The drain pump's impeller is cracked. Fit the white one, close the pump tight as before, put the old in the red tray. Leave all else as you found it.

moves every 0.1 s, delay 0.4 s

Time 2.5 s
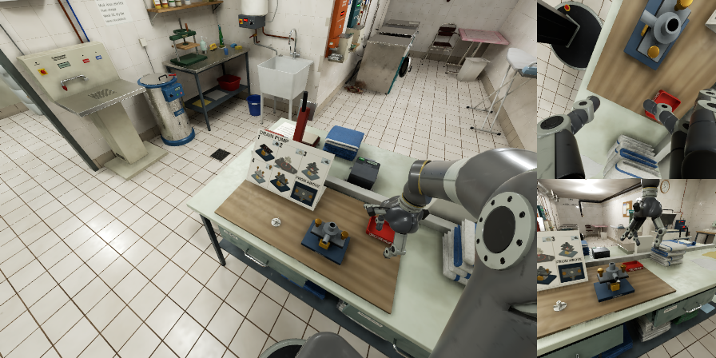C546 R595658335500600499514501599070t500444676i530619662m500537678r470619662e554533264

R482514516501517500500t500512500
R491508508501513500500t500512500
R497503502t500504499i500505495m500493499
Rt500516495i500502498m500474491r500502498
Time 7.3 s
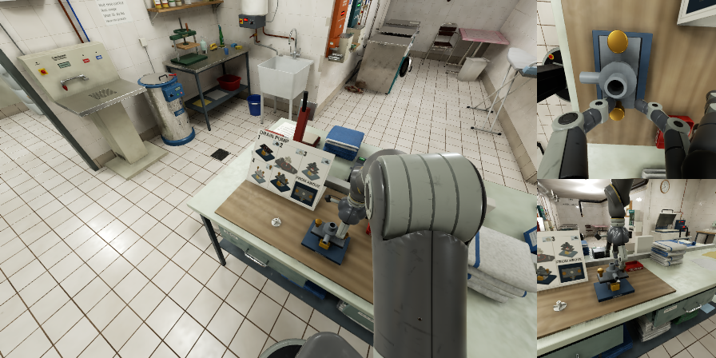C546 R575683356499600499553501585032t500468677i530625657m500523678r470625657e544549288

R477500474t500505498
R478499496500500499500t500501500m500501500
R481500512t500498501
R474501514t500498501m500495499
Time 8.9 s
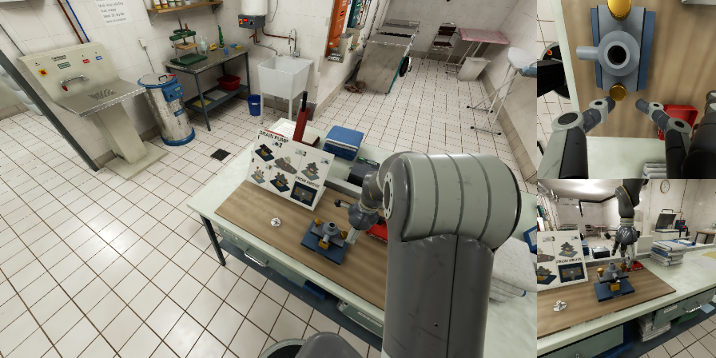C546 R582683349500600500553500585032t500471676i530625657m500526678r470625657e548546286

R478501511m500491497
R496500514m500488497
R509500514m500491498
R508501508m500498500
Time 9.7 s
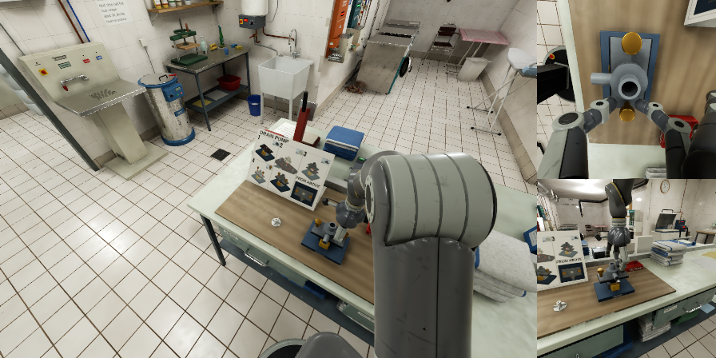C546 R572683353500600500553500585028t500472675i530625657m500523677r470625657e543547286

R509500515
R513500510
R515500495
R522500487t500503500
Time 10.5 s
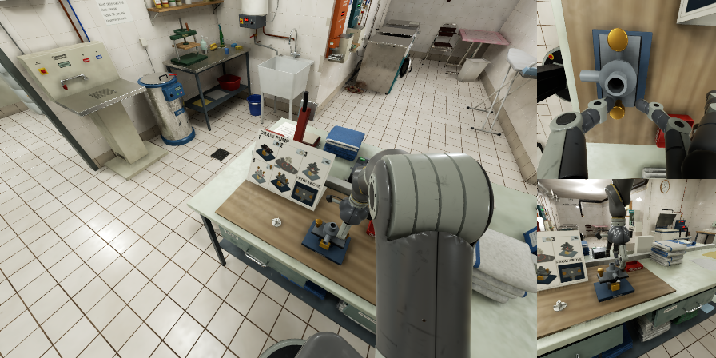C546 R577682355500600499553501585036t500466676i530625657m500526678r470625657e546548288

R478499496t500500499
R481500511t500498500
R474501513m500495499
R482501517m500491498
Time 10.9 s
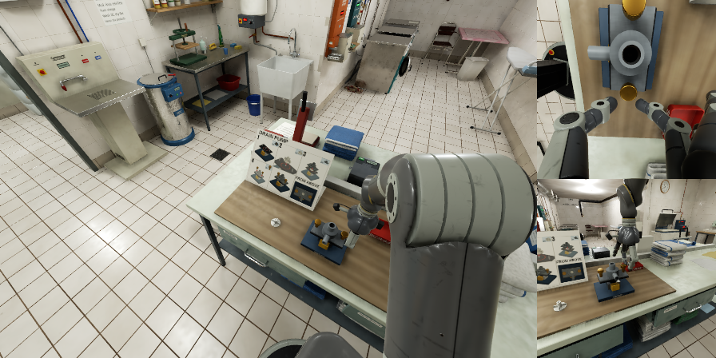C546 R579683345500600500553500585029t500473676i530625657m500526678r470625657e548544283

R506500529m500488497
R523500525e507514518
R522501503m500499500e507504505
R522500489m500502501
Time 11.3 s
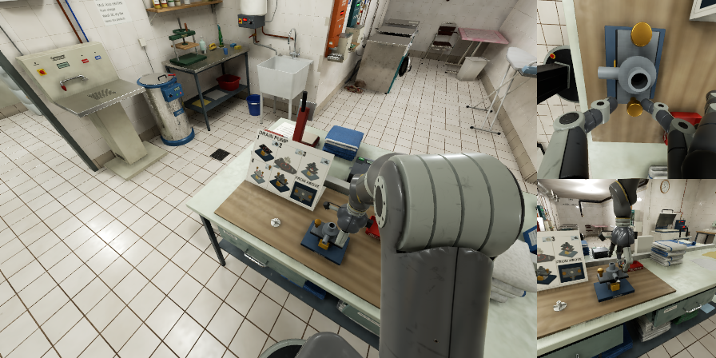C546 R571682349500600500553500585038t500472676i530625657m500533680r470625657e544544282

R529500488t500505499
R520500484t500508498
R495500471t500511498
R477500474t500506499
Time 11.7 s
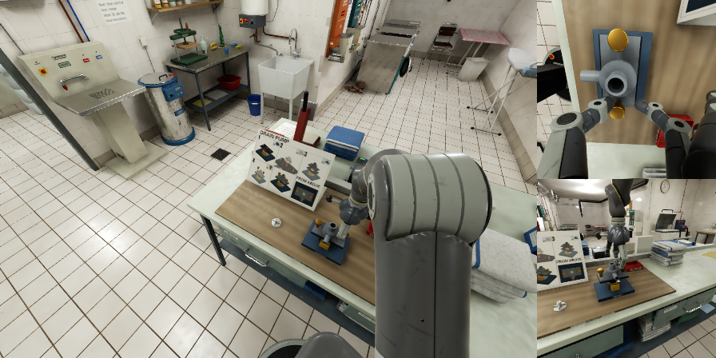C546 R577682355500600499553501585034t500466677i530625657m500524677r470625657e546548288

R478499496t500501500
R482500512t500499500
R474501513m500494498
R482501516m500491498
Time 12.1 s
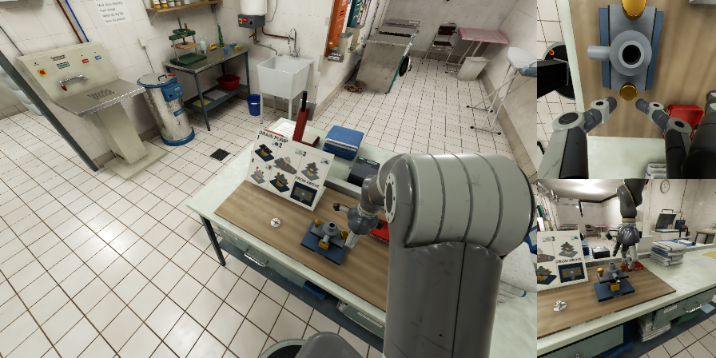C546 R579683345500600500553500585030t500473676i530625657m500526678r470625657e547544283

R505500527t500499500m500488497
R522500523m500493499
R522501502m500499500
R520499488m500502501
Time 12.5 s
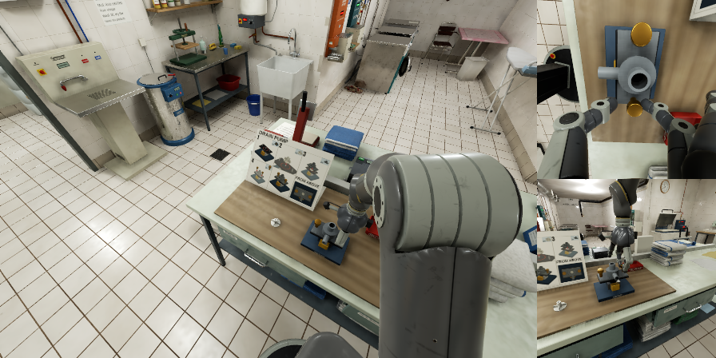C546 R571682349500600500553500585037t500473676i530625657m500533679r470625657e544544282

R527500488
R518501485t500507499
R496501475t500508499
R480499479t500504499
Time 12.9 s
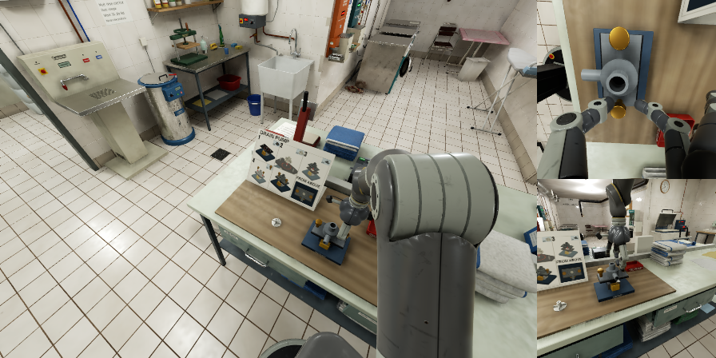C546 R577682354500600499553501585034t500467676i530625657m500524677r470625657e546548287

R480498498t500501500
R482500511t500499500e487504505
R475501513
R483501515m500493498
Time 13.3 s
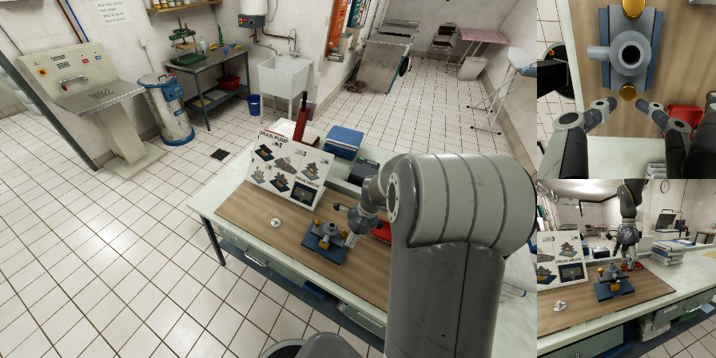C546 R578682345500600500553500585030t500473676i530625657m500526678r470625657e548543283

R504500525m500490498
R521500521m500496499
R521501501m500499500
R520499488m500501501
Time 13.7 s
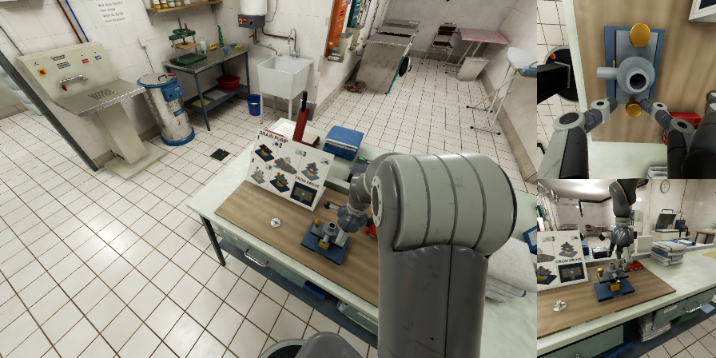C546 R571682349500600500553500585036t500472676i530625657m500531679r470625657e543544283

R528500488t500505499m500502500
R519501485t500507499m500501500
R495501474t500507499
R479499478t500503499
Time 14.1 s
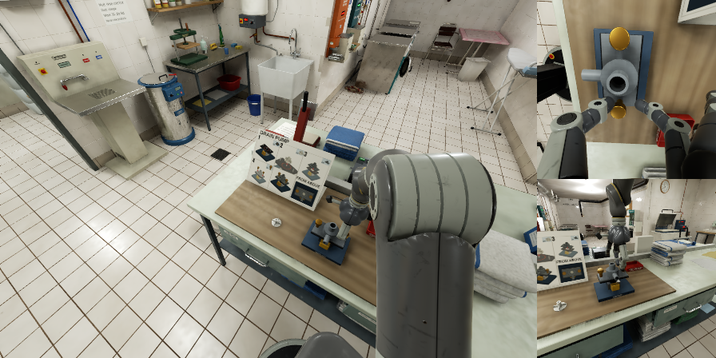C546 R577682354500600499553501585034t500467677i530625657m500525678r470625657e546548287

R479498498t500500499
R482501512t500499500
R477502513
R484501515
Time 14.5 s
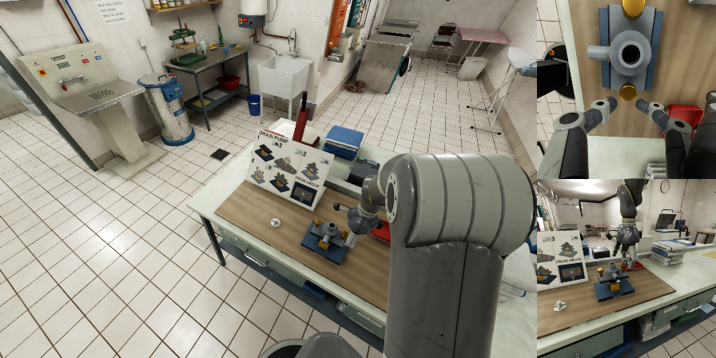C546 R579682345500600500553500585030t500473676i530625657m500526678r470625657e548544284

R505499526m500495499
R520500521
R520501501m500499500
R518499488e506497497
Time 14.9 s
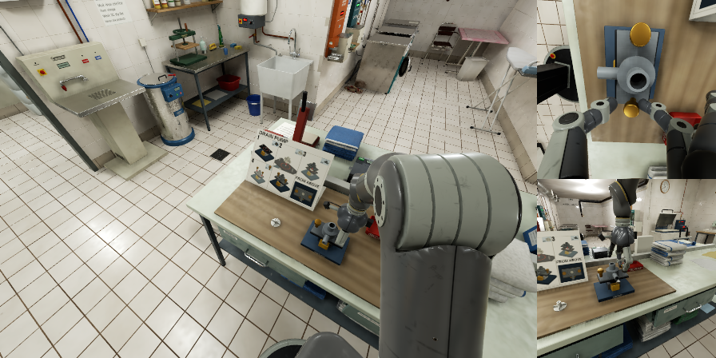C546 R572682350500600500553500585032t500472676i530625657m500528678r470625657e544545284

R525500488
R515501486t500505499
R494501474m500501500
R480499478
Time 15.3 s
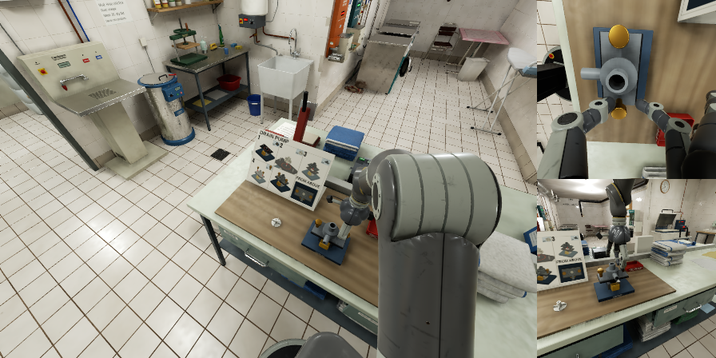C546 R579682353500600499553500585034t500468677i530625657m500526678r470625657e547547288

R481498498t500501500
R491500514t500499500
R498501517t500499500m500497499
R503499509m500496499
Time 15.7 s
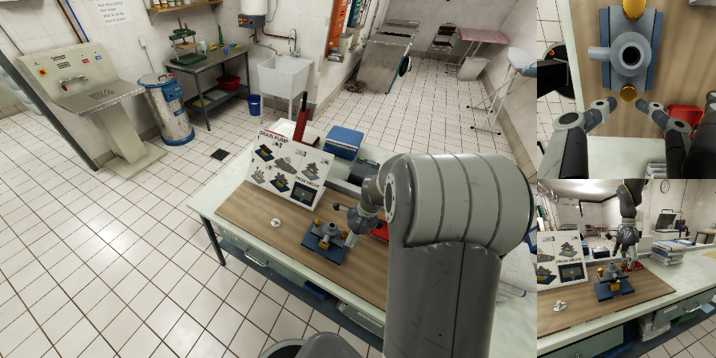C546 R579682345500600500553500585031t500472676i530625657m500526678r470625657e547545284

Rm500498500
R502500500
hold
Rt500501500
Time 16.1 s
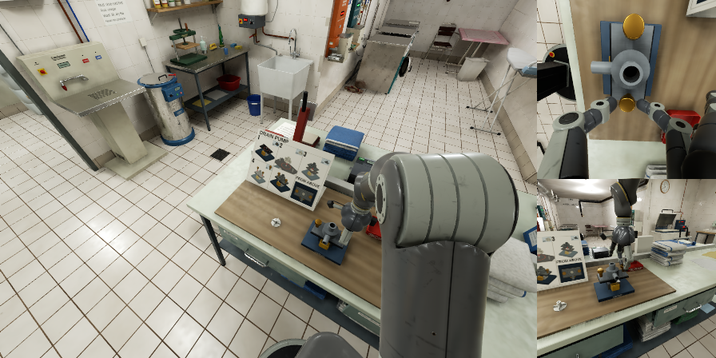C546 R577682350500600500553500585032t500472676i530625657m500527678r470625657e546545285

Rt500505500m500495500
hold
Rt500505500m500495500
Rt500500501m500499500
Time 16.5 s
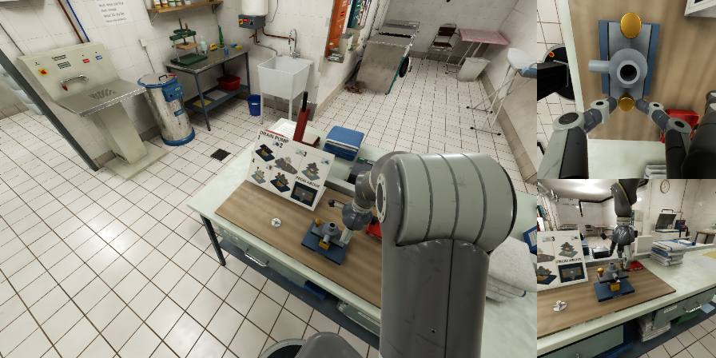C546 R577682350500600500553500585031t500472676i530625657m500526678r470625657e546545285

Rt500506498i500497503m500490497r500497503
Rt500512495i500493506m500480492r500493506
Rt500517493i500493506m500474489r500493506
Ri500492506r500492506
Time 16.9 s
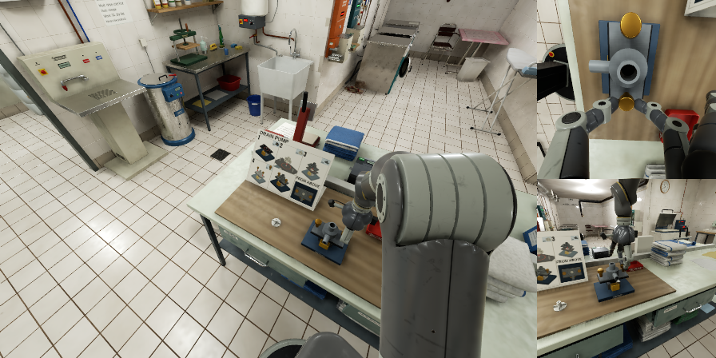C546 R577682350500600500553500585024t500475676i530625657m500522678r470625657e546545285

R500499500500496500500t500517494i500492506m500474489r500492506
R500497500500491500500i500492506r500492506
R500496500500483500500i500492505r500492505
R500497500500476500500i500492505r500492505
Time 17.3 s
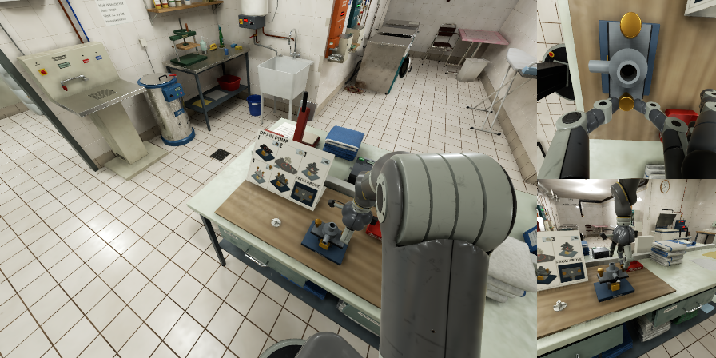C546 R577682350500600500553500585020t500477675i530619662m500520678r470619662e546545285

R500498500500472500500t500516494i500492505r500492505
R500498500500471500500i500492505r500492505
R500498499500478500500i500492504r500492504
hold
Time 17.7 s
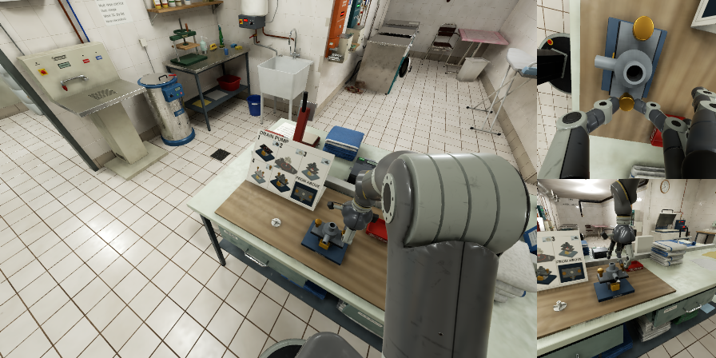C546 R577681350500600500535500594020t500477675i530609669m500520678r470609669e547545284

hold
R500498500i500496501r500496501
R500491499
R502483498500502500500
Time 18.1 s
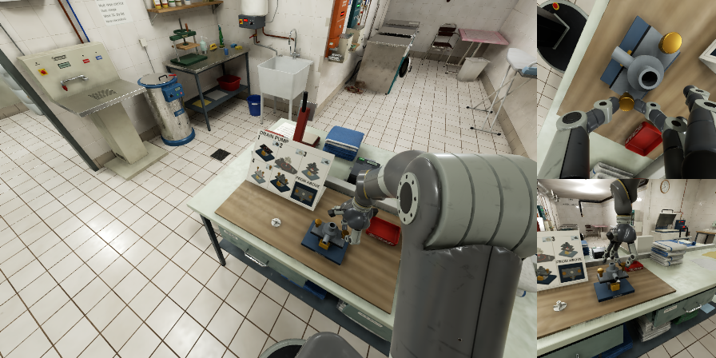C546 R577680350500600500499500600020t500477675i530599674m500520678r470599674e551544283

R511482493500508500500
R520488488500513500500
R525497485500516501500e503498495
R525506485500516501500
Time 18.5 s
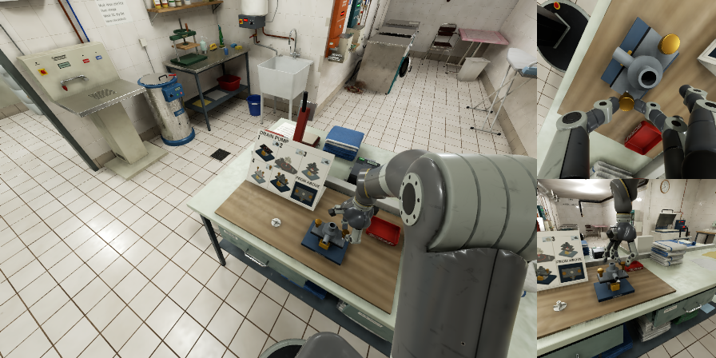C546 R577678350500600500500500600020t500477675i530594676m500520678r470594676e551543282

R520522487499516500500
R516536491499516499500
R510545495500516499500
R506548496500515500500
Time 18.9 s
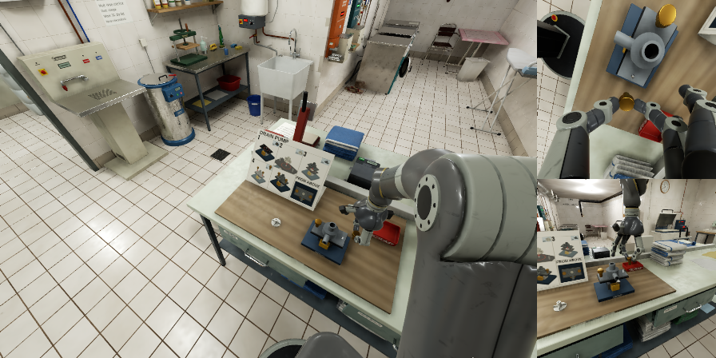C546 R585674345500600501520500598020t500477675i530594676m500520678r470594676e552540278

R502543497501512500500
R501535500501508500500
R500523500501504500500
R499513500
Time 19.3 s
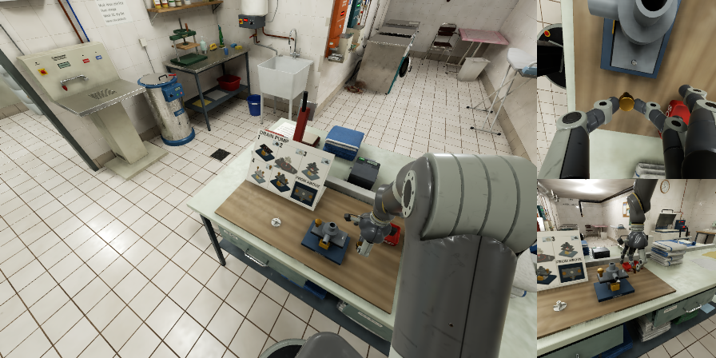C546 R591691341500600499543501590020t500477675i530594676m500520678r470594676e555546285

hold
R500501499
hold
R500500500
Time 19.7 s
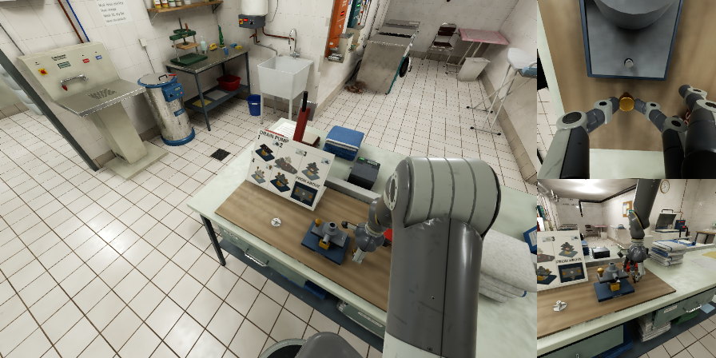C546 R592705341500600500553500585020t500477675i530594676m500520678r470594676e558555295

Rt500512496m500480493
Rt500504499m500493498
Rt500499500m500501500
Rt500498500m500502500
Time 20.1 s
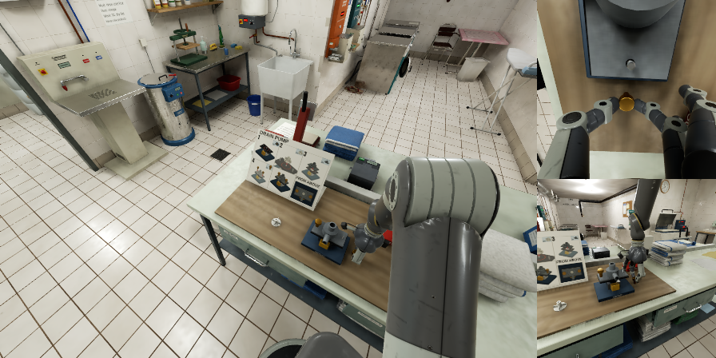C546 R592705341500600500553500585020t500477675i530594676m500520678r470594676e558555295

Rt500497500m500503500
Rt500496500m500504500
Rt500496500i500504498m500504500r500504498
Ri500507497r500507497
Ri500515492r500515492
Ri500521488m500501500r500521488
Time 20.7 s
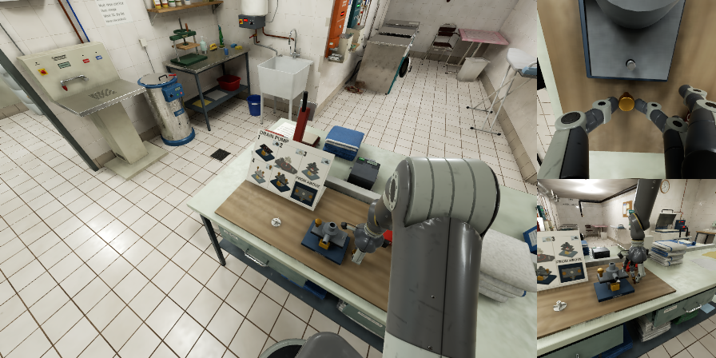C546 R592705341500600500553500585025t500475676i530594676m500523678r470594676e558555295

R500498500i500519488r500519488
R500490500i500515490r500514490
R500479500i500508493r500508493
R499465500i500505496
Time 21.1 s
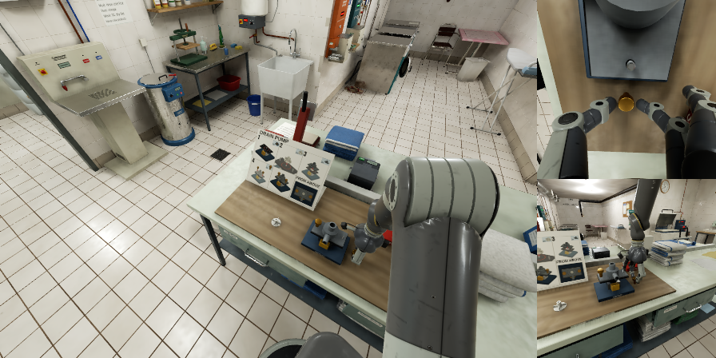C546 R592705341500600500552500585032t500471676i530601673m500527678r470601673e558555295

R496456502r500503497
R492454505i500502499
R487457508e483484481
R482464511
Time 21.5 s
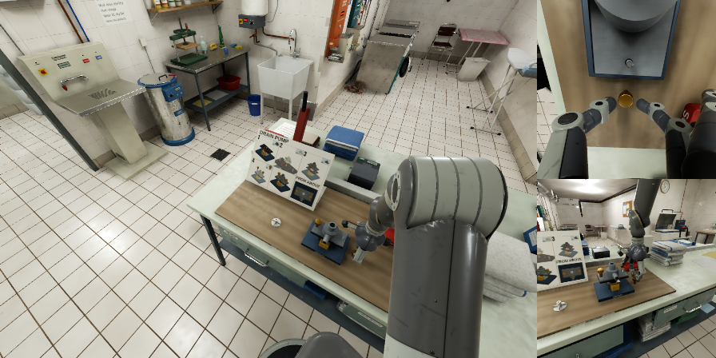C546 R592700341500600500553500585033t500471676i530622660m500527678r470621660e557552292

R477471515i500501499
R472479518
R467486521i500502498
R461493523
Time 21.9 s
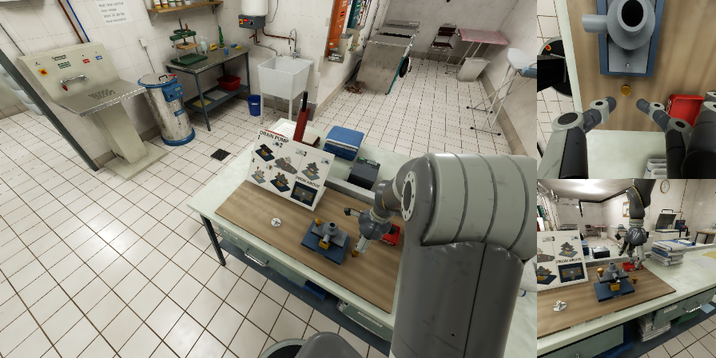C546 R588679344500600501553499585033t500471676i530624658m500527678r470624657e549542281

R458498525
R458501526
R460503525
R469505518i500503497
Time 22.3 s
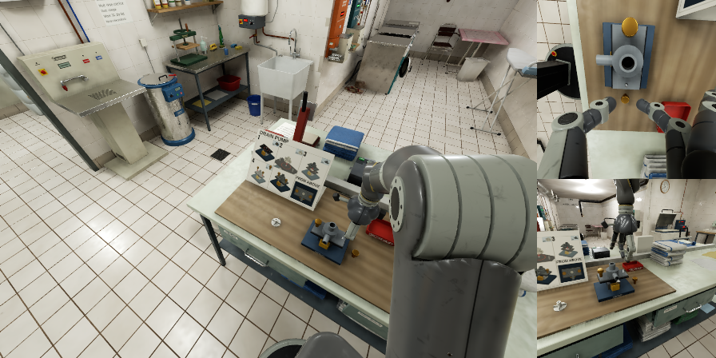C546 R576671351500600501553500585033t500471676i530623659m500527678r470624657e545541279

R480505512
R491503506
hold
hold
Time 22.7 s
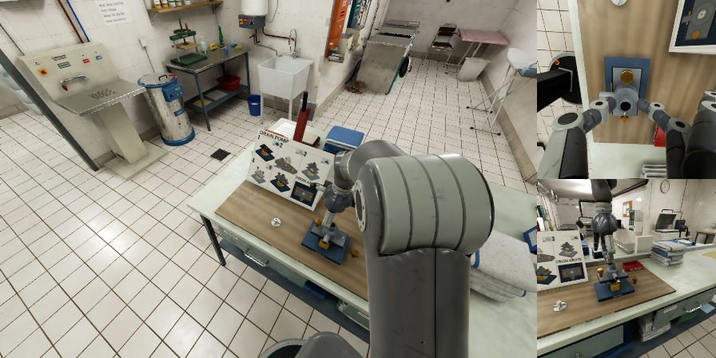C546 R558671362500600500553500585033t500471676i530623659m500527678r470624657e537545284

hold
hold
R501505500i500502498m500499500
R501512500t500504499i500501499m500493498r500499502
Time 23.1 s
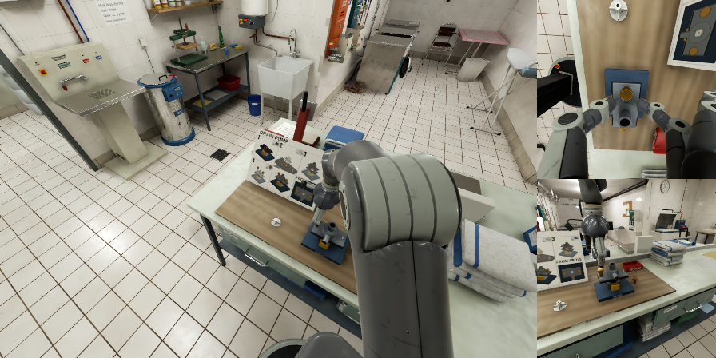C546 R553673365500600500553500585033t500471676i530622659m500527678r470624657e535547286

R500516500t500500501i500502498m500499500r500501500
R500517500t500505499i500502498m500493498r500498502
R500516499t500500501i500505496m500503501r500500499
R500513498e495506505
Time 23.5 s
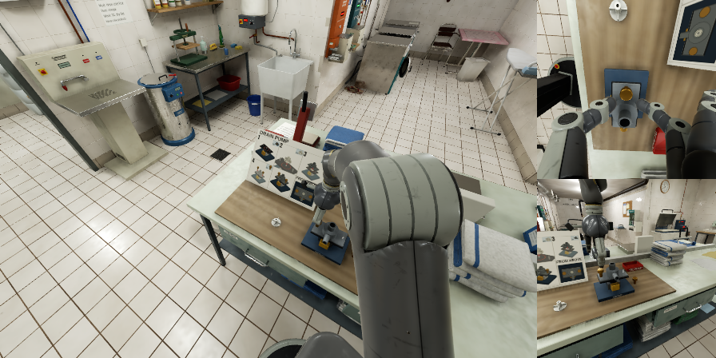C546 R553673365500600500553500585033t500471676i530622659m500527678r470624657e535548286

R497507494t500498500i500503497m500504501r500505496e494501500
R492503491t500499500r500505496e495497496
R486500495e494498496
R482501502m500496499
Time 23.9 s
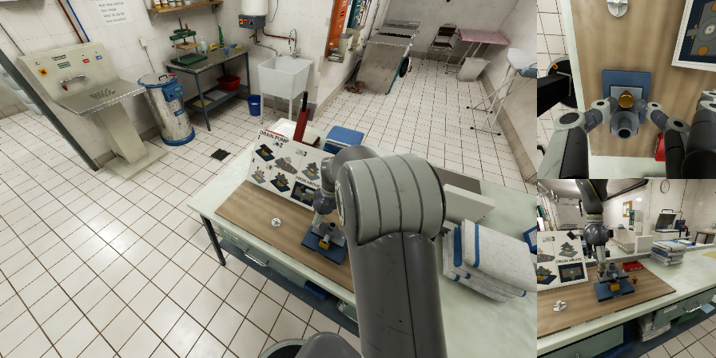C546 R553682365500600500553500585027t500473676i530623659m500523677r470621660e534551290

R493501517499500500500m500492499
R511500527m500491498
R521500514m500497500
R519500494
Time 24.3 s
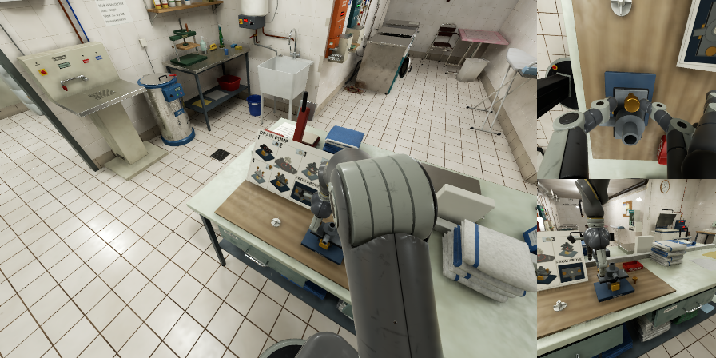C546 R550683363500600501553499585037t500472676i530624657m500532679r470624658e532550289

R524499487m500501500
R526500489t500506499m500501500
R510500481t500508498
R486500471t500507498
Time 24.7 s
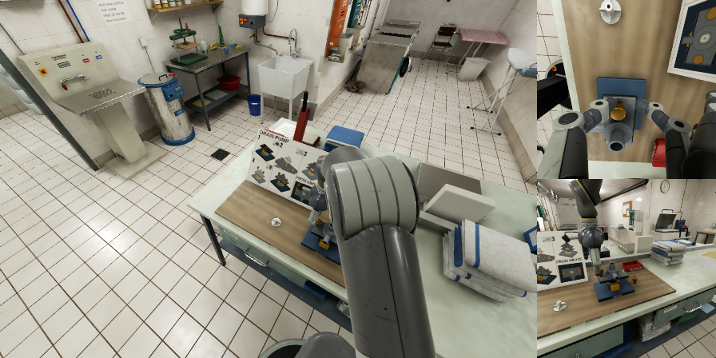C546 R552683369499600499553501585034t500468677i530624657m500525678r470625657e535554292

R477499482t500504499
R481499505t500500501
R479501514
R475501514t500498501m500494499
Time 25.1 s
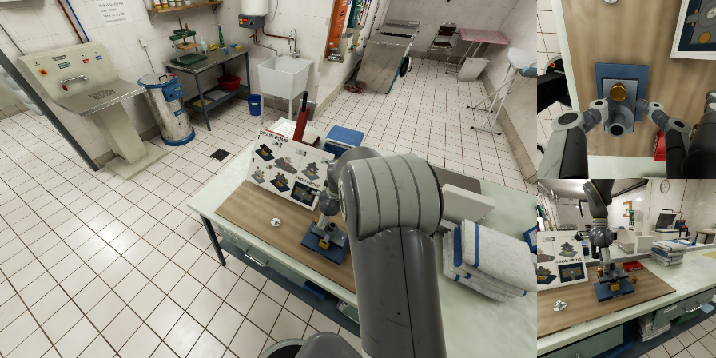C546 R558683363500600500553501585031t500471676i530624657m500526678r470625657e536551290

R490500521m500490498
R513499530m500489498
R525500517m500497499
R521501495m500501500
